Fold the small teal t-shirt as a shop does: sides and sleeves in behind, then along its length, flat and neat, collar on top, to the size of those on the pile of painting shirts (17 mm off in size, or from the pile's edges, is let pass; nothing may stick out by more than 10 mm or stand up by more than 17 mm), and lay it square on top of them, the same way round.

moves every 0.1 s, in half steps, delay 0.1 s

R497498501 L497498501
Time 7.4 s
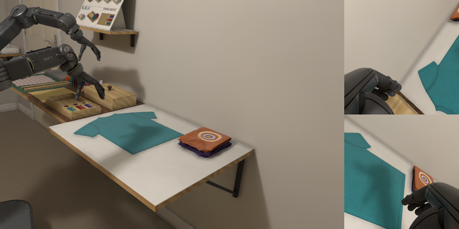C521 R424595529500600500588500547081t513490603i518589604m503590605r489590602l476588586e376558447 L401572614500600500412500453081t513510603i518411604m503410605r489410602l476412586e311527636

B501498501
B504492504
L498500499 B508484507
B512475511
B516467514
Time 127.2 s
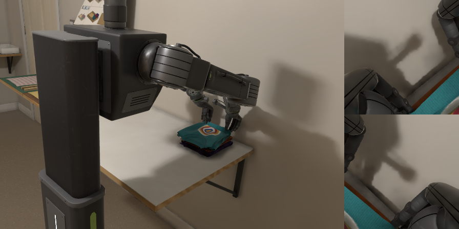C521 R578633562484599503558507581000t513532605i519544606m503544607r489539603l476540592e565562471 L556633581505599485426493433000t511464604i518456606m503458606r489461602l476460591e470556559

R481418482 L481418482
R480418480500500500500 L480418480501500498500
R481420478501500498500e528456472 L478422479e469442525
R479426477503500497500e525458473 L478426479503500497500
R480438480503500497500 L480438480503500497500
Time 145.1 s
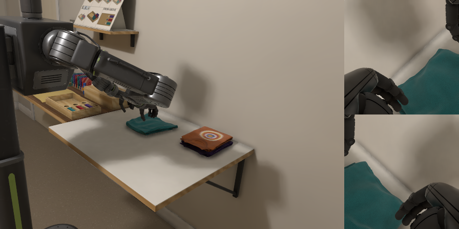C521 R482628571505598521556480580031t513518604i517560605m504561605r490561602l477562592e498567477 L455628596521598506422520441031t512482605i518439606m504440605r489439602l477437592e368556613

R558452526476490508500 L523452558491512524500e522426504
R558456526478488507500 L525456559492512522500e526434499
R558462528481488506500 L525462559495512519500e529438496
R556466527482488504500 L525468559496510518500
R554472527483488504500 L524472554496510516500
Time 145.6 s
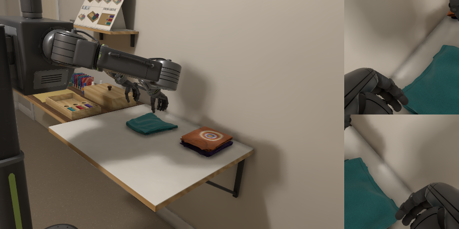C521 R493620575498600505551497586031t513518604i517560605m504561605r490561602l477562592e501555482 L459620608504600498416503446031t512482605i518439606m504440605r489439602l477437592e372542614

R550474525484490503500 L523474552497510514500
R545478523489490502500 L522476545498510512500
R536482518489492500500 L517480539498508510500
R525486512 L512486526
R513492505 L506492513
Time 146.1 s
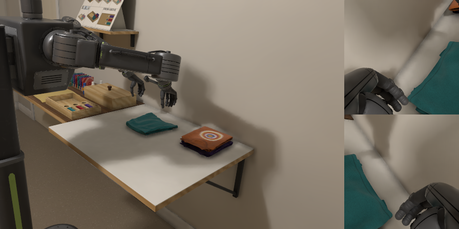C521 R503616580496600494544507589031t513518604i517560605m504561605r490561602l477562592e501550488 L463615618494600496412493452031t512482605i518439606m504440605r489439602l477437592e378535612

hold
R498498499500500500500
hold
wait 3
R498502499 L498502499
R498514499e498510506 L498514499e507514498
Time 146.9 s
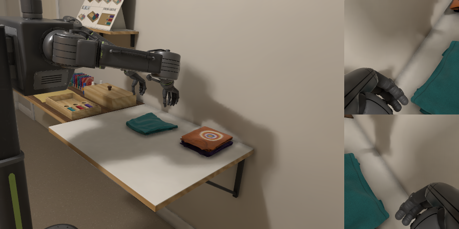C521 R505615581496600492544508590031t513518604i517560605m504561605r490561602l477562592e500550490 L464615619493600496412492453031t512482605i518439606m504440605r489439602l477437592e379535612

R499532497e497526507 L498532499e508530497
R499548497e497540507 L497550497e508546497
R499554497e498550506 L497554497e505552498
R498552499e498552506 L497552497e505554498
R498550499e499552504 L498548499e503554499
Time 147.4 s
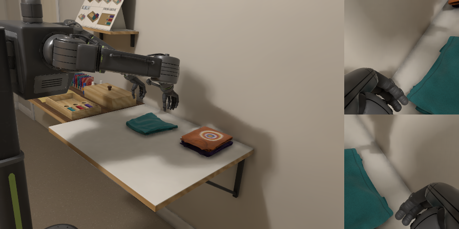C521 R505621581496600492544509590031t513518604i517560605m504561605r490561602l477562592e500554490 L464621619493600496412492453031t512482605i518439606m504440605r489439602l477437592e379540612

R498550499e499554504 L498550499e504556500
R498550499e499554504 L498550499e503556499
R498550499e499556504 L498552499e504556500
R499546497e499552502 L499548497e503554499
R499536497e501546503 L499536497e501544498
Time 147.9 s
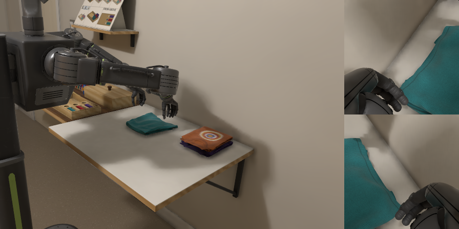C521 R505631581496600492544508590031t513518604i517560605m504561605r490561602l477562592e500564490 L464631620493600496412492453031t512482605i518439606m504440605r489439602l477437592e379551612

L497520497
hold
hold
hold
hold
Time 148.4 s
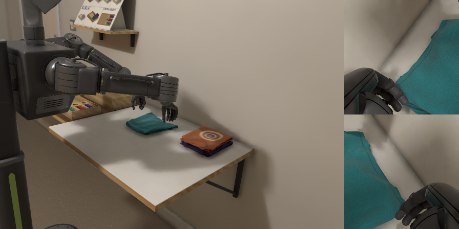C521 R505636581496600493544508590031t513518604i517560605m504561605r490561602l477562592e501570490 L464636619493600496412492453031t512482605i518439606m504440605r489439602l477437592e379556612

R504498512500502500500 L512498509500498500500
R512496526500504500500 L525496518500496500500
R521496540503506499500 L539496527501494498500
R526496550503508499500 L549498534501492498500
R530500556503510497500 L554500538503490497500
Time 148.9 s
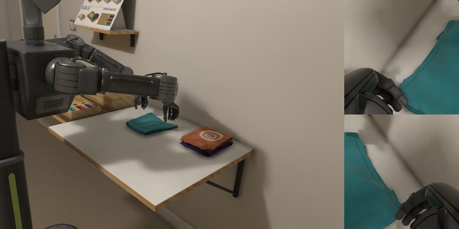C521 R507636585496600493545508589031t513518604i517560605m504561605r490561602l477562592e499570493 L468635622493600496413492451031t512482605i518439606m504440605r489439602l477437592e382557611

R531504559503512497500 L559504542503490497500
R531512559503512497500 L557512541503488497500
R528520556503514497500 L555522540503488497500
R525530548503514497500 L549532535503486497500
R521538540504514495500 L540538530504486495500
